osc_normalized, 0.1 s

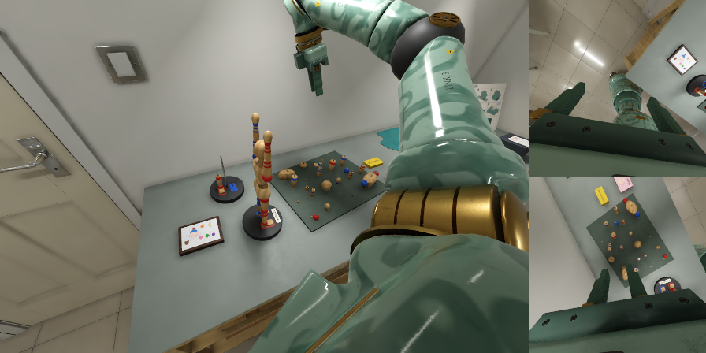R 436 -599 374, -20 -28 -94, -80 61 -1, 30. L 418 200 380, 0 0 -100, 0 -100 0, 110. Base. Head -46 42. Camera 136 -60 551, 51 -53 -67, -72 -70 0

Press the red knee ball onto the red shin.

[-0.075, 0.059, -0.107, 0.064, -0.039, 0.027, 0.45, 0.000, 0.000, 0.000, 0.000, 0.000, 0.000, -1.00, 0.000, 0.000, 0.000, 0.000, 0.000]
